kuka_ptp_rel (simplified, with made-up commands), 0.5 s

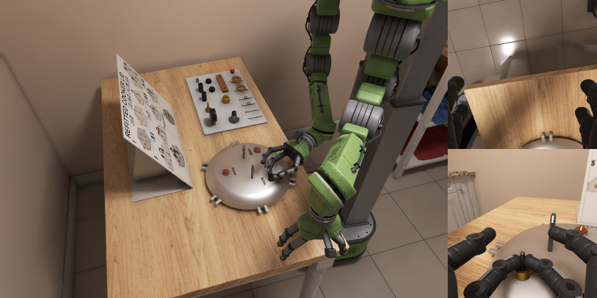R joints -77 -14 18 79 81 53 -12, 365 225 858, 85 50 -15, 50 -86 -1, 59, tips 18 -37 147, 18 37 146, -18 8 147, -18 -8 146. L joints 52 -8 82 35 126 141 -112, 356 552 938, 0 -1 -100, 100 -8 0, 126, tips 18 74 147, 18 -74 147, -18 -74 147, -18 74 147. Torso joints 715. Base. Camera 613 937 1730, -8 -69 -72, -99 15 -3

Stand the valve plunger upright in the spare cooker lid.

R: GRIP(58.8)
R: SET_middle({middle_x 0.0, middle_y 29.4, middle_z 7.4})
R: SET_ring({ring_x 0.0, ring_y -29.2, ring_z 7.4})
